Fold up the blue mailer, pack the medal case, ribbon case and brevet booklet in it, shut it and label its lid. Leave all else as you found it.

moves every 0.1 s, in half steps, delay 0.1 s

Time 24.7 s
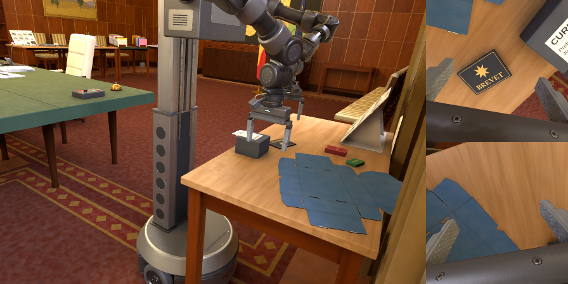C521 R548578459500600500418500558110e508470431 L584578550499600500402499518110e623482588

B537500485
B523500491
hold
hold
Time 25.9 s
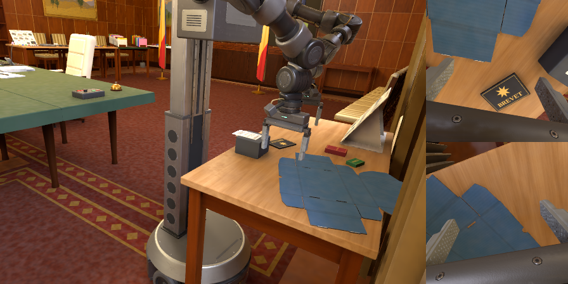C521 R556578447500600500421500561110e515470421 L596578536500600500402500522110e637482573

R500516500e500516500 L500516500e500516500
R501532499e500532500 L501532499e500532500
R500544500e500544500 L500544500e500544500
R500540500e500540500 L500540500e500540500
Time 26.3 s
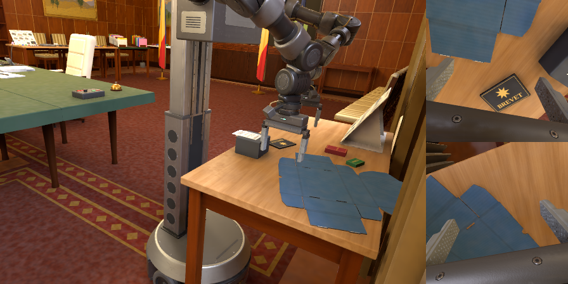C521 R555580448500600500421500561110e515473421 L596580536500600500402500522110e637485573

R499526501e500528500 L500526500e500528500
L500510500
R500500500
hold
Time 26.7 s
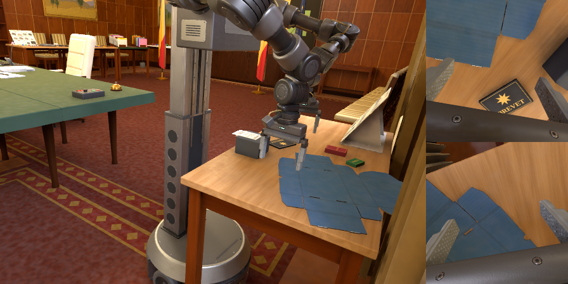C521 R556586448500600500421500561110e515479421 L596586536500600500402500522110e637490573

hold
hold
R547514486500466500460 L527514464500508500460
R591528472500430500460 L556530428500516500460
R623540461500412500460e585528558 L575544407500520500460
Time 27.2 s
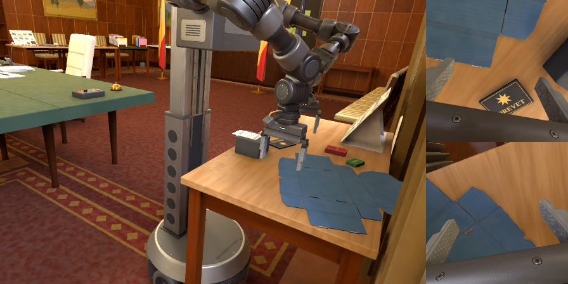C521 R557587447500600500418500557110e517479422 L597587535500600500403500523110e636491572

R619550462500418500460 L579552415500518500500
R604570470499440499460 L573570437499512499460e474526467
R581586478499464499460 L562584461499506499460e471540475
R553592489499484499460 L543590484499502499460e469550482
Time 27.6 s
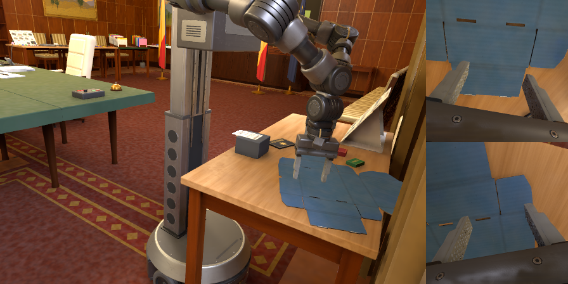C521 R582598439500600501400499505057e537490439 L613599518499600501406499535059e631496564

R531584495499496499463e530592579 L527580494499502499462
R513554496 L513552499
R501528499
hold
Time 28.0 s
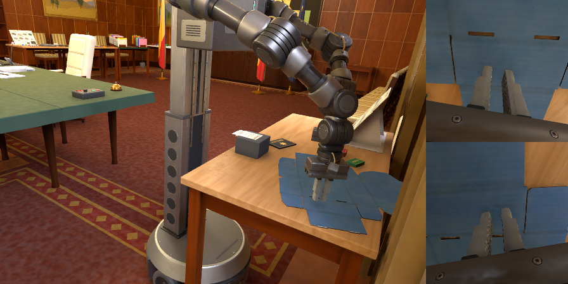C521 R587611439500600501400500501013e541502450 L617612517500600501407499536014e627502562

hold
hold
hold
hold
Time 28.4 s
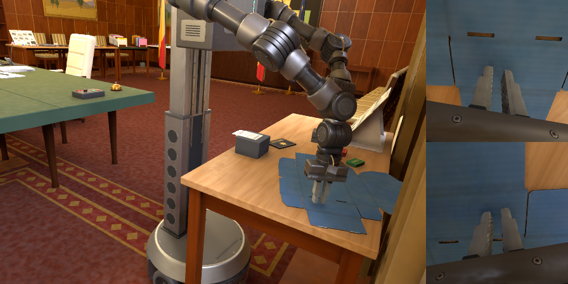C521 R587612438500600500400500501013e541502450 L617612517500600500407500536014e627503562

R500504500 L500504500
R500506500 L499508499
R499510501 L497510500
R500510500e498516510 L500510500
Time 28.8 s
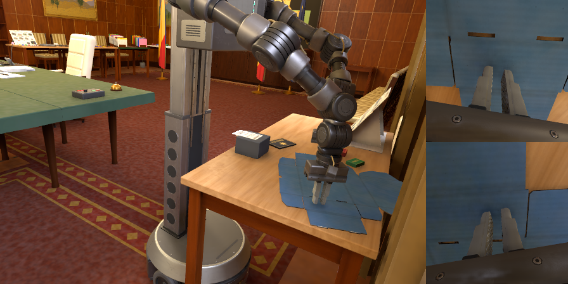C521 R587613438500600500400500501013e541503451 L618613517500600500407500536014e626503562

R499510501e498518510 L500510500
R500510500 L500510500
R497510500 L497510500
R500510500 L499510501
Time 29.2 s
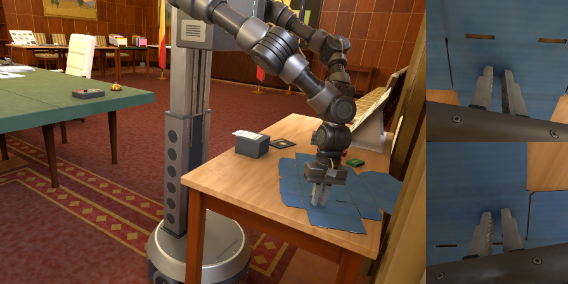C521 R587615438500600500400500502013e541506453 L617615516500600500407500535014e625505562

R500500500 L500500500
hold
R500500500 L500500500
hold
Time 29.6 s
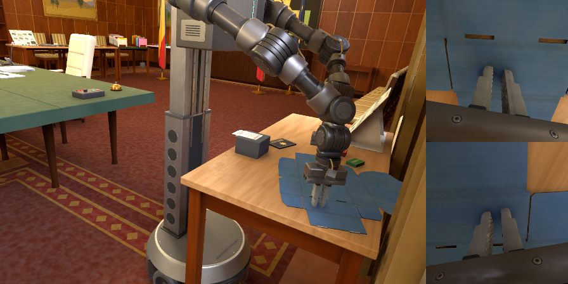C521 R587615438500600500400500501013e541506453 L617615517500600500407500536013e625505562

hold
hold
R499502501 L500502500
R496504501 L499504501
R483504514 L488504511500502500500
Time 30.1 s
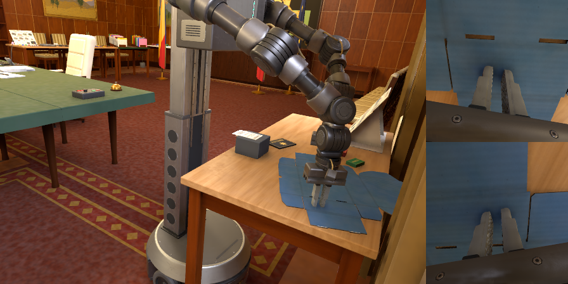C521 R587615438500600500400500501013e541506453 L617615517500600500407500536014e625505562

R470504526501504501500 L480504522500504500500
R459504536501506501500 L475504532500506500500
R458504537500506500500 L476504533500508500500
R458504537500508500500 L481504532500510500500
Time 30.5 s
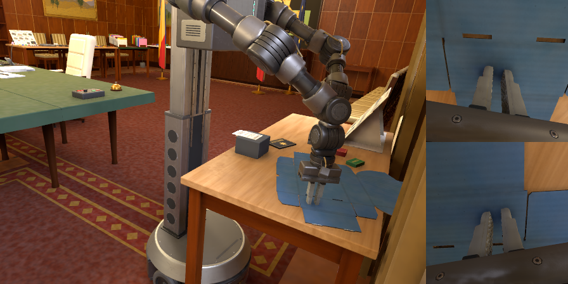C521 R582615442500600500400500504013e535504445 L614615520500600500408500538013e627505565

R458504537500510500500 L485504528500512500500
R458504537501512501500 L491504525500514500500
R458504537501512501500 L494504522501516501500
R458504537501514501500 L495504518501518501500
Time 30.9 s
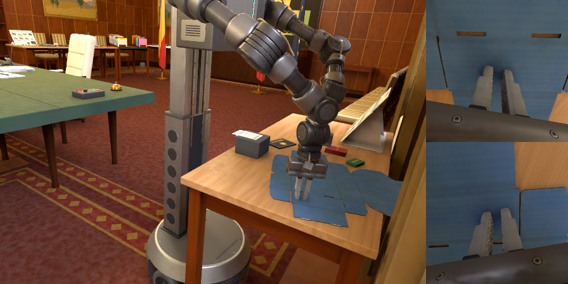C521 R575615449500600500401500511013e529504439 L611615525500600499411500546013e629505568

R458504537500514500500 L500504514500518500500
R458504534500514500500 L501504510500516500500
R458504534501516501500 L504504507500516500500
R458504534501518501500 L507504502500516500500
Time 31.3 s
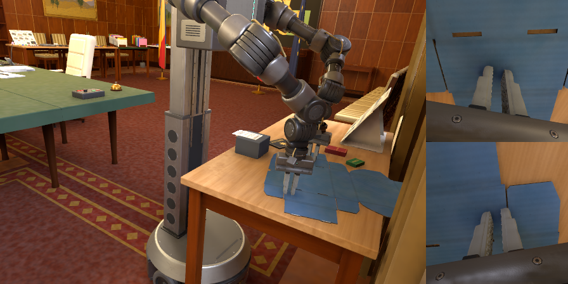C521 R568615455501600499402501518012e525506437 L611615527500600500416500554013e630504569

R459504533501518501500e475508488 L509504497500518500500
R460504530500520500500e479508489 L509504492500516500500
R462504527500520500500 L510504488500516500500
R461504526500520500500 L510504485500516500500
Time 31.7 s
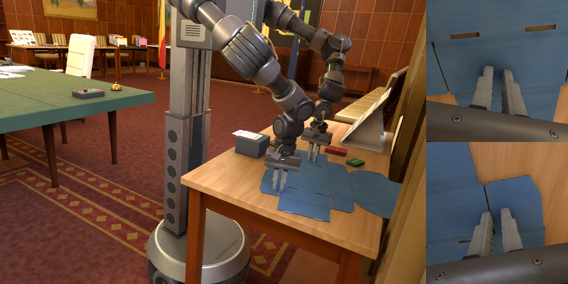C521 R559615462500600500405500532012e519508434 L612615527500600500423500564013e630503568

R465504524501520501500 L510504485500516500500e493492481
R477504516 L506504489
R490504507 L503504492499506501500
hold
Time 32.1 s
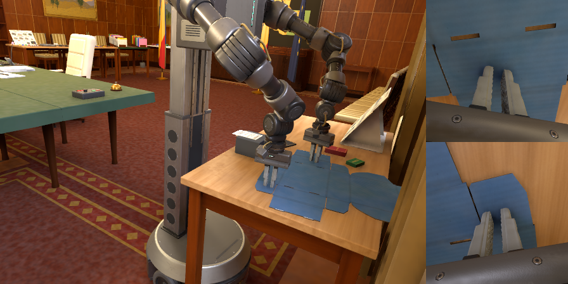C521 R554615465500600500409500542012e517509433 L613615525500600501429500570013e629502566

hold
L503504494499500499500
hold
R500504500500500500500
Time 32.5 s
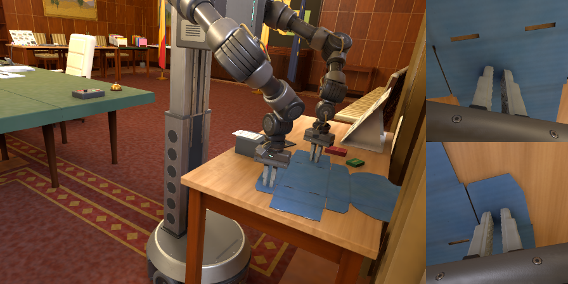C521 R554615466500600500409500542012e516509433 L613615525500600500429499571013e629502566

hold
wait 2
R499506501 L502504496
R491506508 L494504503
R482506519501502501500 L487504512
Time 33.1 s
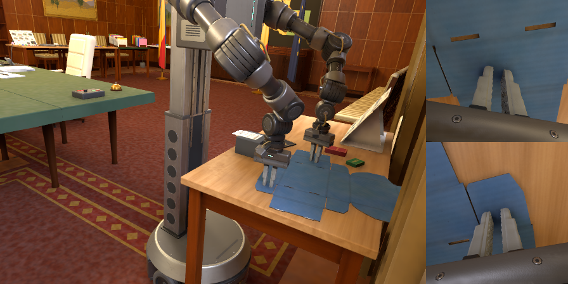C521 R554615466500600499409501542012e516509433 L613615525500600500429500571013e629502566

R477506528 L481504521499502501500
R475506529501504501500 L481504524500504500500
R475506529500506500500 L488504517500508500500
R477506528500508500500 L495504510500510500500
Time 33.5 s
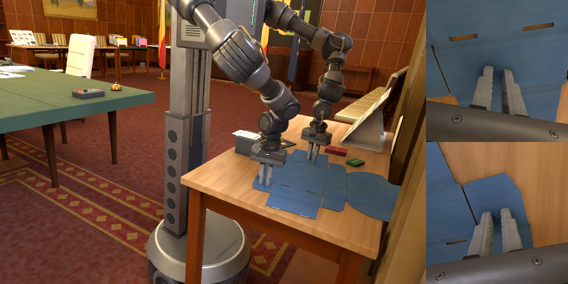C521 R550615470500600500410500544013e515511433 L610615528500600500431500572013e630502568

R478506529501510501500 L501504501500512500500
R479506528501512501500 L506504497500512500500
R481506526500514500500 L509504492500514500500e497508503
R482506525500514500500 L512504489500514500500e497510506
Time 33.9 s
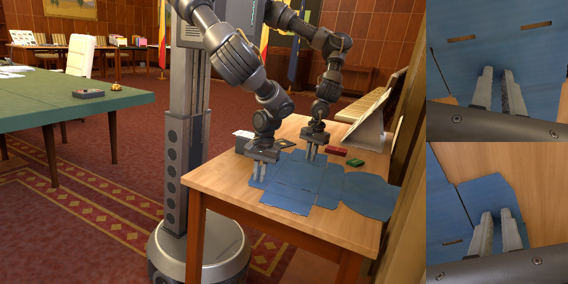C521 R546615474500600500413500549013e514513433 L610615529500600500436500577014e630502568

R485506525501514501500 L513504488500514500500
R487506524501514501500 L512504489500512500500
R491506517 L509504492500508500500
R497506508500504500500
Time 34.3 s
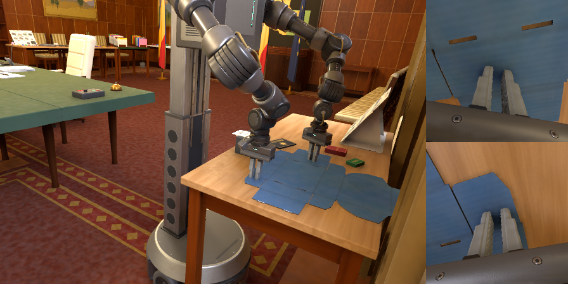C521 R543615479500600500419500558013e513515435 L612615527500600500443500582013e630502568

hold
L503504497
hold
R500496500 L503498497
R501480499 L503488497
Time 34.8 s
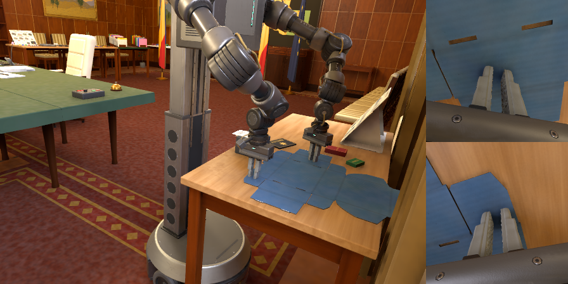C521 R543615480500600500419500559013e513515435 L613615527500600500444500583013e630502567

R518472481500496500500 L503480497
R541474453500488500500e515462483 L506474497
R562484425500484500500e517458484 L520478498500498500500
R572492410500480500500e522458488 L541486497500496500500
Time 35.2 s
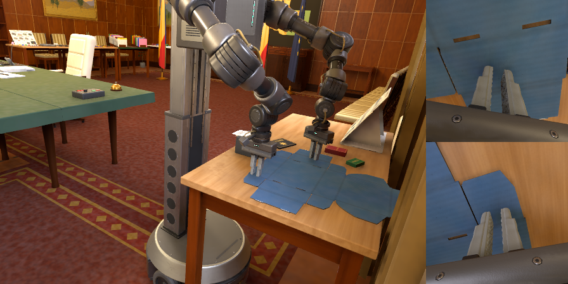C521 R547611475500600500417500555013e515510432 L613611526500600500444500583014e631499568

R576496406500478500500 L557492496500494500500
R579496406500478500500 L565494493500492500500
R579494406500478500500 L567494495499492501500
R576494409500478500500 L567494495500492500500
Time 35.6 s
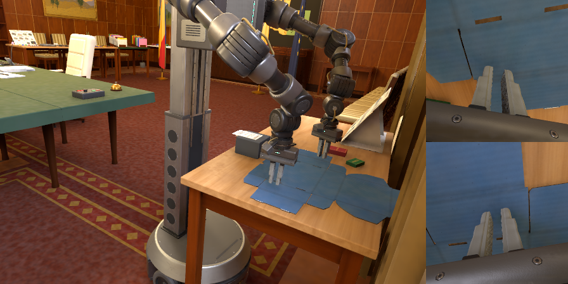C521 R562610457499600500410499543013e520504432 L624610525500600500441500580014e633497569

R575494407499478499500 L567496495500492500500
R578494407499478499500 L565496493500492500500
R569502416499480499500 L554504496500492500500
R556516431500484500500 L535516497
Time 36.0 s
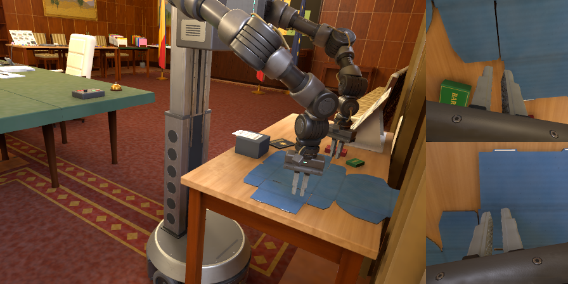C521 R574609441500600500405500531013e527501436 L635609525499600500437499578014e633497569

R535522456500490500500 L516522499
hold
hold
R499500499
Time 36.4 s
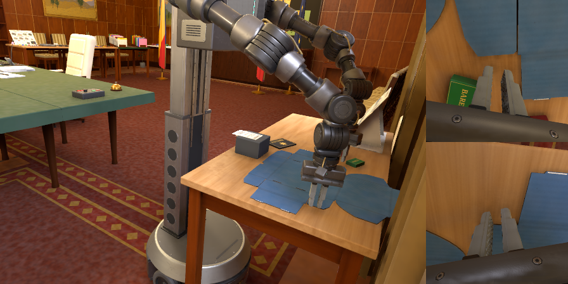C521 R582612432499600501403499523013e536504446 L640612524499600500435499576014e631499568

hold
hold
hold
R500504500 L501504501
